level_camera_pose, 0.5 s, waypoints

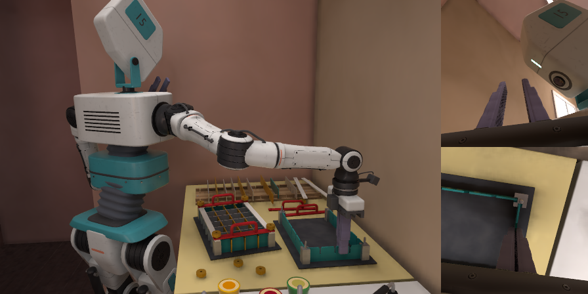R 329 485 861, 0 100 0, 8 0 -100, 2. L -230 17 1352, 50 -74 -44, -76 -14 -63, 30. Base. Camera 1347, -1 21 98, 100 3 0
R582621465500600500508500400002 L442504588550426456424486437030 B500500500

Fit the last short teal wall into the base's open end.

R582618465500600500507500400020
